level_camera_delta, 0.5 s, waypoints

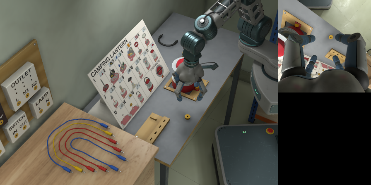R 173 1229 1160, 0 100 1, -70 1 -72, 88, tips 0 -52 158, 56 0 158, 0 56 158, -53 0 158. Base. Camera 1370, -2 73 68, 100 3 0

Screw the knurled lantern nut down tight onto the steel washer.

R500577465500446501456t500523500i477500500m500477500r522500500 B500500500
